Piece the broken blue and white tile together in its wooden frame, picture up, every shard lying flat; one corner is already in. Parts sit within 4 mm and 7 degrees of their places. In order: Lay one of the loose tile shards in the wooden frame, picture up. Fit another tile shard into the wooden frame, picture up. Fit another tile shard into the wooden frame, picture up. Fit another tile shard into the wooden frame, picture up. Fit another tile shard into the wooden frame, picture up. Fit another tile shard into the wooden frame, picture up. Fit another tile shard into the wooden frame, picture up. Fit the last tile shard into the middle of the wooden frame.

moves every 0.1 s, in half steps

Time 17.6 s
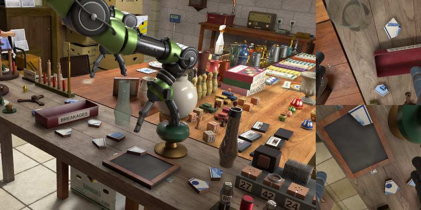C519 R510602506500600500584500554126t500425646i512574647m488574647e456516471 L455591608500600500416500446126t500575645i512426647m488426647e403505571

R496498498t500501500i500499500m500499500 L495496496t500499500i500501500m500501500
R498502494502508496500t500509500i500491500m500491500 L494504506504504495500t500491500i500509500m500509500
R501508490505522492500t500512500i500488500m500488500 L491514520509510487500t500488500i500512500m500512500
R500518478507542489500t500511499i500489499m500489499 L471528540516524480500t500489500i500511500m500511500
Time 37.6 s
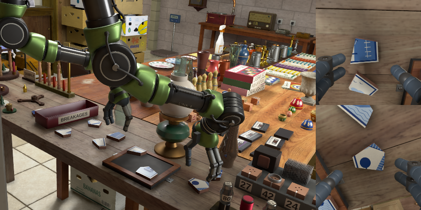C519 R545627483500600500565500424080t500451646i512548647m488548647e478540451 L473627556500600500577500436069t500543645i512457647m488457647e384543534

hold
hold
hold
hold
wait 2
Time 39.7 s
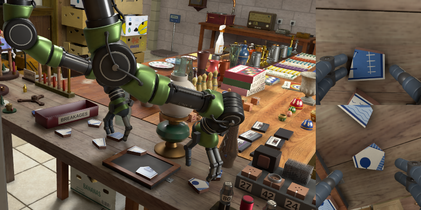C519 R545627483500600500565500424080t500451646i512548647m488548647e477540451 L473638558500600500577500437063t500541645i512461647m488460647e390543536

Lt500495500i500505500m500505500
Lt500495500i500505500m500505500
Lt500495500i500505500m500505500
Lt500495500i500505500m500505500
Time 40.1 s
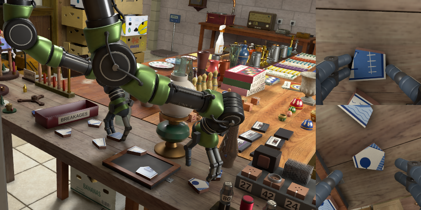C519 R545627483500600500565500424080t500451646i512548647m488548647e477540451 L473638558500600500577500437051t500535645i512467647m488466647e390543536

Lt500501500i500505500m500500499
Li500505500
Lt500497500i500501500m500503500
Lt500491498i500503499m500506499
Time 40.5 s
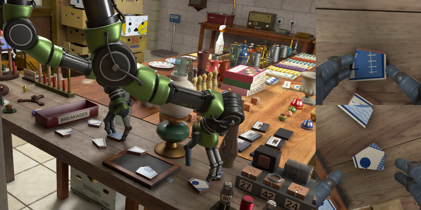C519 R545627483500600500565500424080t500451646i512548647m488548647e477540451 L473638558500600500577500437050t500535645i512470647m488466647e390543536

Lt500487498i500505499m500509499
Lt500488497i500508498m500509498
Lm500510498
Lt500489498
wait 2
L497480499
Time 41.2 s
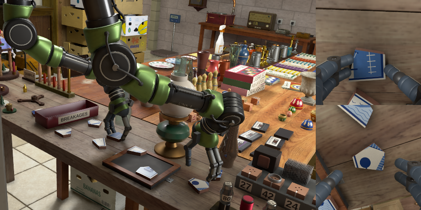C519 R545627483500600500565500424080t500451646i512548647m488548647e477540451 L473638558500600500577500437047t500533645i512470647m488467646e390543536

L499458498502502499500
L500436486502512499500
L502422470500528500500
L506426442500550500500
